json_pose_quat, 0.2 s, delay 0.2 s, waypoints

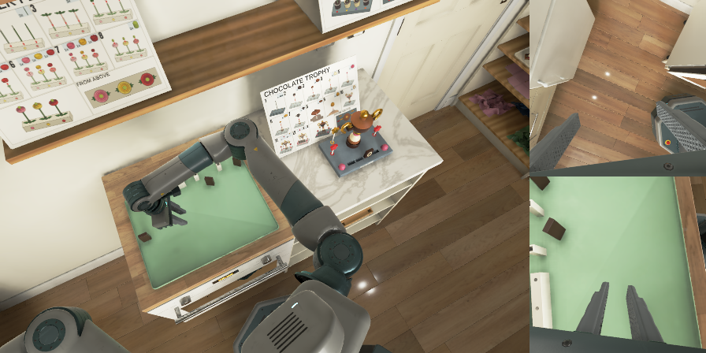R 591 -167 971, -14 -21 -97, -69 72 -6, 30. L 560 555 1071, 0 0 -100, 0 -100 0, 128. Base. Camera 119 8 2063, 25 -38 -89, -85 -52 -2
{"right": {"position": [0.591, -0.167, 0.971], "rotation": [0.106, 0.365, -0.922, 0.072], "gripper": 0.030}, "left": {"position": [0.560, 0.555, 1.071], "rotation": [0.001, -1.000, 0.000, 0.001], "gripper": 0.128}, "base": [0.000, 0.000, 0.000]}

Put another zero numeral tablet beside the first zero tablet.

{"right": {"position": [0.660, -0.090, 0.971], "rotation": [0.129, 0.443, -0.884, 0.077]}, "base": [0.000, 0.000, 0.001]}
